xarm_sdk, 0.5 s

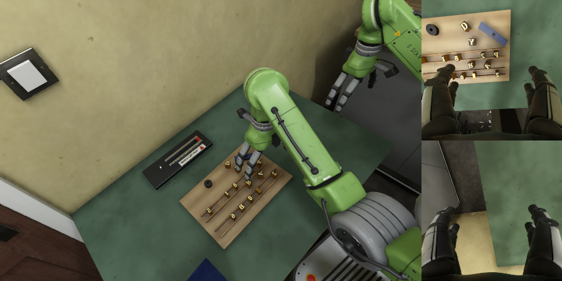R 421 -183 130, 0 0 -100, 0 100 0, 126, tips 18 -74 147, 18 74 147, -18 74 147, -18 -74 147. L 431 162 110, 1 0 -100, 2 -100 0, 126, tips 18 74 147, 18 -74 147, -18 -74 147, -18 74 147. Base. Camera 154 426 703, 56 -25 -79, -57 -81 -16
right.set_servo_cartesian([420.7, -183.5, 129.8, 180.0, -0.1, -180.0])
right.set_gripper_position(850)
right.move_thumb(18.4, -73.8, 146.7)
right.move_index(18.4, 73.6, 146.7)
right.move_middle(-18.4, 73.6, 146.7)
right.move_ring(-18.4, -73.6, 146.7)
left.set_servo_cartesian([431.3, 161.9, 109.9, 179.9, -0.3, 1.4])
left.set_gripper_position(850)
left.move_thumb(18.4, 73.7, 146.6)
left.move_index(18.4, -73.7, 146.6)
left.move_middle(-18.4, -73.7, 146.6)
left.move_ring(-18.4, 73.7, 146.6)
base.move(0.0, 0.0, 0.0)

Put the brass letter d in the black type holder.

right.set_servo_cartesian([420.8, -183.4, 129.8, 180.0, 0.0, -180.0])
left.set_servo_cartesian([443.9, 210.4, 122.6, 180.1, -3.5, 37.8])
left.set_gripper_position(741)
left.move_thumb(18.4, 63.8, 147.7)
left.move_index(18.4, -59.2, 148.8)
left.move_middle(-18.4, -59.2, 148.8)
left.move_ring(-18.4, 59.2, 148.8)
base.move(0.2, 0.0, 0.0)
